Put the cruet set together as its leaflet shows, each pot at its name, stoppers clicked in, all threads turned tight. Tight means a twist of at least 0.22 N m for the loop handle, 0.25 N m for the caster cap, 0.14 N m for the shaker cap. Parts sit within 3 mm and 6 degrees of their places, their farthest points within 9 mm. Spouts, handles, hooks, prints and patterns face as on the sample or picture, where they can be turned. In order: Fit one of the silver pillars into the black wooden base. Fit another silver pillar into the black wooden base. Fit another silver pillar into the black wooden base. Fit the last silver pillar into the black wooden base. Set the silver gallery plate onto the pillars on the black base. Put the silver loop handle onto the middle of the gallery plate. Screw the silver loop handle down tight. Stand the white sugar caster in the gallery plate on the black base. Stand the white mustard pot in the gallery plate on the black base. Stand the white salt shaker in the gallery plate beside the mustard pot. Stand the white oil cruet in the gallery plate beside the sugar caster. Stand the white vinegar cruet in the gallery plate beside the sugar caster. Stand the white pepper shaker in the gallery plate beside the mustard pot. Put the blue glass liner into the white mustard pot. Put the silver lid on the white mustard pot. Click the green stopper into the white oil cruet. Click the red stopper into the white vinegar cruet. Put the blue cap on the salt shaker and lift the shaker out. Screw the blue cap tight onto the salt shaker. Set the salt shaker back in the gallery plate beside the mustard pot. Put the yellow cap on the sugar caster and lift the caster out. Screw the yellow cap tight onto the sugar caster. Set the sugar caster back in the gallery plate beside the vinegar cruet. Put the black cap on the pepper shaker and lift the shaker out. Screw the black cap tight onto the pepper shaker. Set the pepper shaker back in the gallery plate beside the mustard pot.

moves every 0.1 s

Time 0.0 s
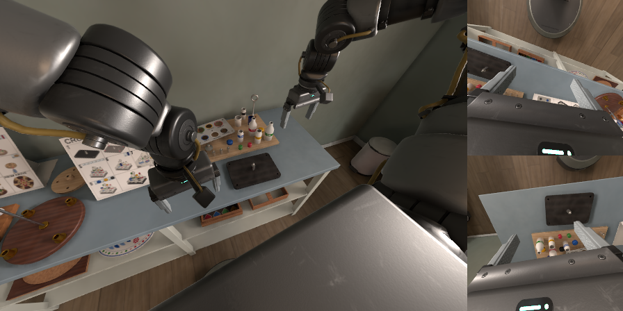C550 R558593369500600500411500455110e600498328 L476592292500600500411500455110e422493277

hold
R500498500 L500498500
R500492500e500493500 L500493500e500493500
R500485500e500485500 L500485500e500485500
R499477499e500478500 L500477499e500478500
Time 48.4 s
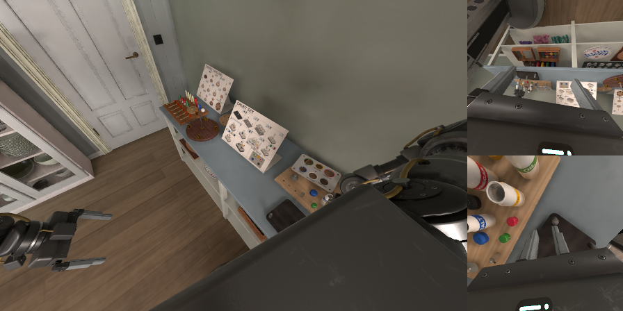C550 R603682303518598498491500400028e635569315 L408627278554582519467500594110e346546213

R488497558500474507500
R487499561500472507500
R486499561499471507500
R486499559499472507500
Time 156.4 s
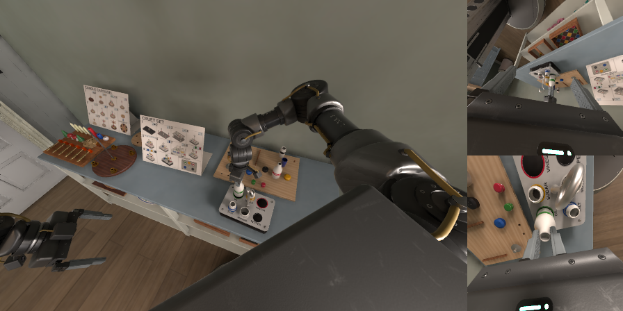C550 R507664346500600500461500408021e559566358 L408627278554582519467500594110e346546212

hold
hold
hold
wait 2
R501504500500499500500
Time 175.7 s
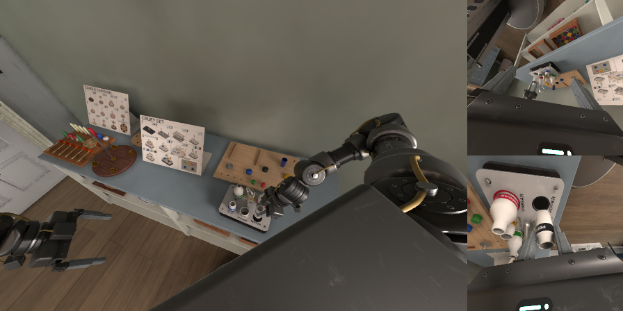C550 R528673315457590502495500400034e611580336 L408627278554582519467500594110e346546212

R501521501
R500511500
hold
hold
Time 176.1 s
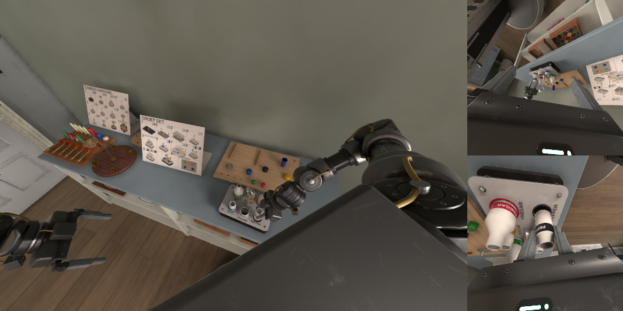C550 R528679315458591502495500400034e610584335 L408627278554582519467500594110e346546212

hold
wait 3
R502504501
R503510501500499500500
R502517501
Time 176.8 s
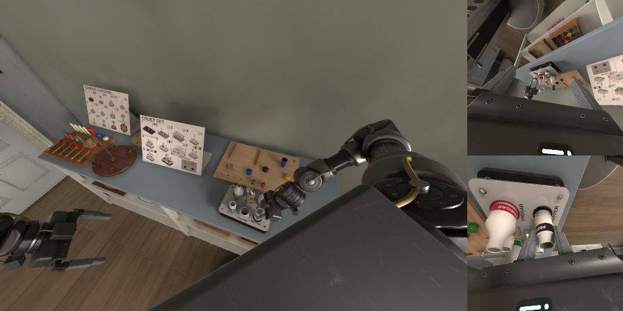C550 R529680315458591502495500400034e610584335 L408627278554582519467500594110e346546213

R501522500
R500520500
R500515500
R500509500e495504501
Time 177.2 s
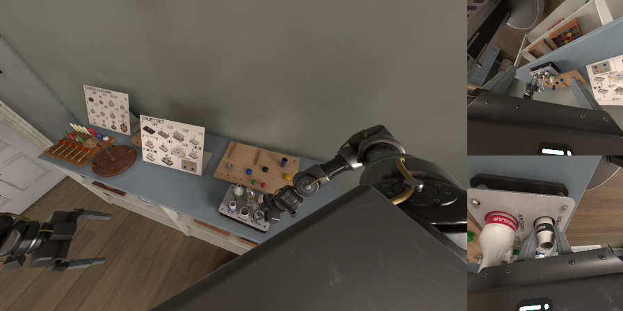C550 R529688315457590502496500400034e608589334 L408627278554582519467500594110e346546212

R501507499
hold
R500502500
hold
hold
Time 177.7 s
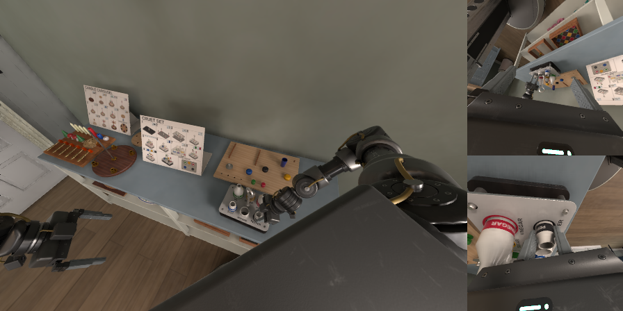C550 R529690315458591502495500400034e607590334 L408627278554582519467500594110e346546213

R500501500500500500515
hold
hold
hold
hold
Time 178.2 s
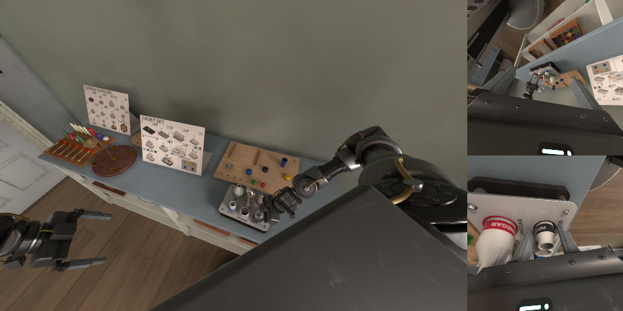C550 R529690315458591502496500400049e607590334 L408627278554582519467500594110e346546213

hold
R500496500
R500490500
R500484500
R500479500
